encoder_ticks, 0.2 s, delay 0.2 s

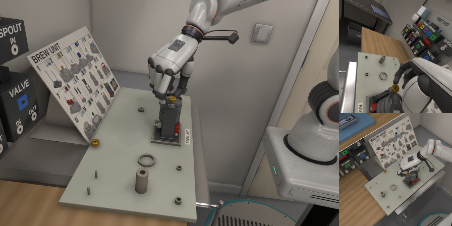R joints 5 2 115 26 60 -101, 551 88 1009, 0 0 -100, 55 83 0, 14, tips 18 41 154, 32 89 156, 9 63 99, -14 59 88, -31 57 79. Torso joints 478. Base. Camera 497 716 1342, 7 -86 -51, -98 -15 12
2100,2070,3354,2343,2735,901,14,18,41,154,32,89,156,9,63,99,-14,59,88,-31,57,79,478,0,0,2048

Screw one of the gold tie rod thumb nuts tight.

2100,2070,3354,2343,2735,902,0,13,54,153,37,77,154,9,63,99,-14,59,87,-30,57,79,478,0,0,2048
